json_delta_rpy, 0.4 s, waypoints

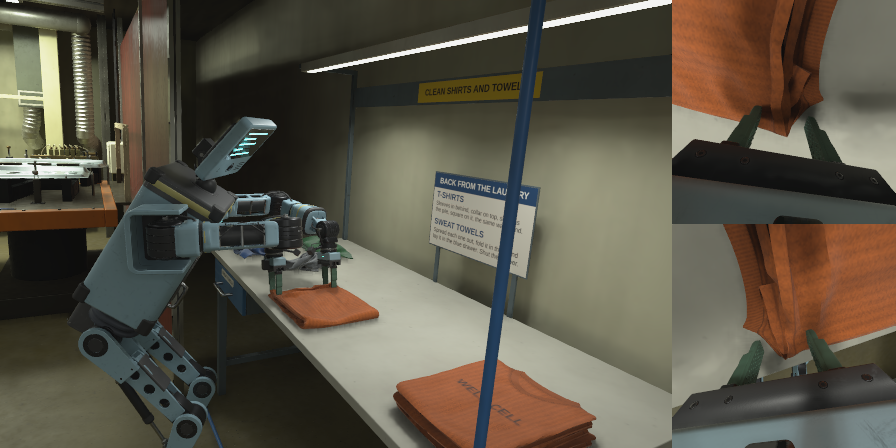R 364 89 825, 8 -19 -98, 36 -91 20, 60. L 567 175 826, 8 -19 -98, -36 91 -21, 61. Base. Camera 405 -1514 1404, 10 98 -20, 99 -9 6

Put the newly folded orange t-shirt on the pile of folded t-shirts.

{"right": {"position": {"x": 0.1, "y": 0.4, "z": -11.1}, "rotation": {"roll": 0.1, "pitch": 0.0, "yaw": 0.0}}, "left": {"position": {"x": -0.5, "y": -0.8, "z": -11.6}}, "base": {"forward": -0.1, "left": 0.1, "turn_left": 0.0}}
